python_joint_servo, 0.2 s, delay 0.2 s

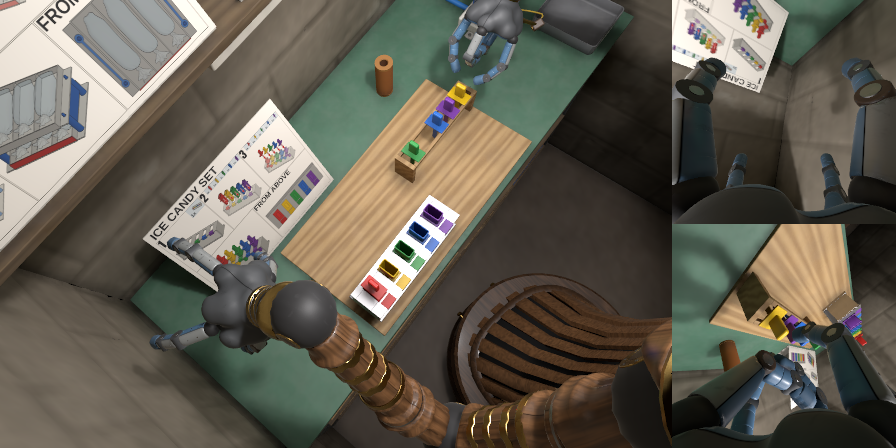R joints 51 53 -85 77 91 -79 -82, 693 -183 177, -12 60 -79, -16 77 62, 0, tips 0 35 114, 29 0 179, -1 -8 138, -29 0 179. L joints 82 20 -53 137 9 -103 -18, 565 575 423, 59 40 -71, -80 12 -59, 195, tips 0 110 179, 110 0 179, 0 -110 179, -110 0 179. Torso joints 538. Base. Camera 271 431 1211, 31 -11 -94, -63 -77 -11
right.servo_j([0.895, 0.933, -1.480, 1.341, 1.588, -1.373, -1.424])
right.gripper.move(0.000)
right.move_thumb(0.000, 0.035, 0.114)
right.move_index(0.029, 0.000, 0.179)
right.move_middle(-0.001, -0.008, 0.138)
right.move_ring(-0.029, 0.000, 0.179)
left.servo_j([1.437, 0.347, -0.920, 2.386, 0.164, -1.797, -0.309])
left.gripper.move(0.195)
left.move_thumb(0.000, 0.110, 0.179)
left.move_index(0.110, 0.000, 0.179)
left.move_middle(0.000, -0.110, 0.179)
left.move_ring(-0.110, 0.000, 0.179)
torso.move(0.538)
base.move(0.000, 0.000, 0.000)

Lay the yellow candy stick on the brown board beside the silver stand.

right.servo_j([0.882, 0.909, -1.485, 1.321, 1.567, -1.354, -1.435])
right.move_thumb(0.000, 0.034, 0.121)
right.move_index(0.029, 0.000, 0.180)
right.move_middle(0.000, -0.015, 0.127)
right.move_ring(-0.029, 0.001, 0.180)
